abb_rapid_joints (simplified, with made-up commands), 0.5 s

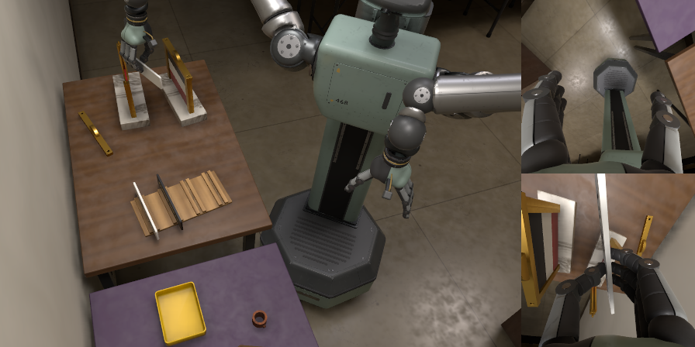R joints 44 139 -60 102 -70 31 92, 157 -710 252, 12 -6 -99, 91 -39 13, 0, tips 0 -10 144, 23 7 146, 0 7 146, -23 7 146. L joints 142 30 -112 126 -69 39 -86, 394 114 281, 0 0 -100, 0 -100 0, 126, tips 0 76 145, 23 -74 147, 0 -74 147, -23 -74 147. Torso joints 659. Base. Camera 1144 39 1195, -60 -19 -78, -36 93 5
T_ROB_R: MoveAbsJ [44.3,139.2,-60.3,101.5,-69.6,30.5,92.1], v10, fine, tool0;
T_ROB_R: g_MoveTo 0.0;
T_ROB_R: Set_thumb [0.0,-9.7,144.0];
T_ROB_R: Set_index [23.0,7.2,146.1];
T_ROB_R: Set_middle [0.0,7.4,145.7];
T_ROB_R: Set_ring [-23.0,7.2,145.9];
T_ROB_L: MoveAbsJ [141.8,30.4,-111.8,125.6,-68.7,39.2,-85.9], v10, fine, tool0;
T_ROB_L: g_MoveTo 126.1;
T_ROB_L: Set_thumb [0.0,75.7,144.9];
T_ROB_L: Set_index [23.0,-74.0,146.6];
T_ROB_L: Set_middle [0.0,-74.0,146.6];
T_ROB_L: Set_ring [-23.0,-74.0,146.6];
Set_torso [659.4];
Set_base [0.0,0.0,0.0];

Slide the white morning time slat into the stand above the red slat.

T_ROB_R: MoveAbsJ [42.6,136.8,-64.2,92.0,-69.1,29.4,105.1], v150, fine, tool0;
T_ROB_R: Set_thumb [0.0,23.9,121.5];
T_ROB_R: Set_index [23.0,-15.6,134.1];
T_ROB_R: Set_middle [0.0,-11.2,135.7];
T_ROB_R: Set_ring [-23.0,-12.3,135.5];
T_ROB_L: MoveAbsJ [141.6,30.5,-111.9,125.7,-68.6,39.0,-85.8], v10, fine, tool0;
Set_torso [660.7];
Set_base [-0.1,-0.1,0.0];
